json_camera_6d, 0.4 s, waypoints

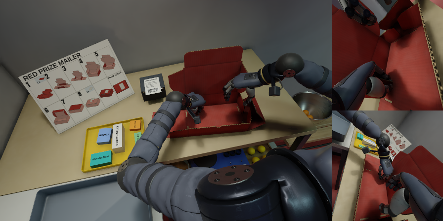R 271 -39 784, 1 62 79, -90 -33 28, 51, tips 15 14 124, 21 80 125, 4 80 125, -12 80 122, -28 83 109. L 137 8 934, 6 47 88, -79 56 -25, 0, tips 15 -39 124, 21 -53 125, 4 -51 125, -13 -49 122, -26 -49 109. Base. Camera 739, -13 -65 -75
{"right": {"position": [0.271, -0.039, 0.784], "rotation": [-0.429, 0.714, -0.553, -0.903, -0.329, 0.275], "gripper": 0.051, "thumb": [0.015, 0.014, 0.124], "index": [0.021, 0.080, 0.125], "middle": [0.004, 0.080, 0.125], "ring": [-0.012, 0.080, 0.122], "little": [-0.028, 0.083, 0.109]}, "left": {"position": [0.137, 0.008, 0.934], "rotation": [0.613, 0.677, -0.406, -0.788, 0.563, -0.250], "gripper": 0.000, "thumb": [0.015, -0.039, 0.124], "index": [0.021, -0.053, 0.125], "middle": [0.004, -0.051, 0.125], "ring": [-0.013, -0.049, 0.122], "little": [-0.026, -0.049, 0.109]}, "base": [0.000, 0.000, 0.000]}

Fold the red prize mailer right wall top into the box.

{"right": {"position": [0.361, -0.044, 0.770], "rotation": [-0.260, 0.735, -0.626, -0.937, -0.348, -0.020], "gripper": 0.052, "thumb": [0.015, 0.013, 0.124], "index": [0.021, 0.079, 0.125], "middle": [0.004, 0.080, 0.125], "ring": [-0.012, 0.080, 0.122], "little": [-0.028, 0.083, 0.109]}, "left": {"position": [0.138, 0.026, 0.949], "rotation": [0.607, 0.675, -0.419, -0.794, 0.544, -0.272], "gripper": 0.000, "thumb": [0.020, -0.072, 0.107], "index": [0.020, -0.034, 0.116], "middle": [0.005, -0.043, 0.121], "ring": [-0.012, -0.044, 0.119], "little": [-0.027, -0.049, 0.109]}, "base": [0.000, 0.000, 0.000]}
